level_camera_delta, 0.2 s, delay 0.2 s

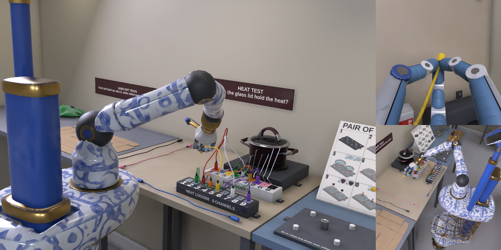R 76 495 1593, -11 74 67, 88 -24 41, 2, tips 0 -8 147, 9 5 146, -8 4 147. Base. Camera 590, 1 24 97, 100 -4 0

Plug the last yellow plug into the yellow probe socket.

R494413446471530522498t500503498i491494495m504500499 B500500500
